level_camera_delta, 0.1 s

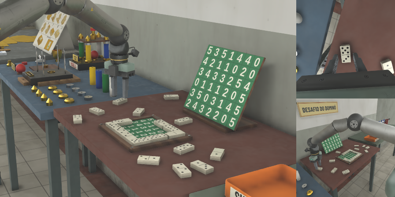R -106 438 1573, 0 100 0, 81 0 -58, 40. Base. Camera 475, 0 28 96, 100 0 0

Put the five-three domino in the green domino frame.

R501501499500500501500 B500500500
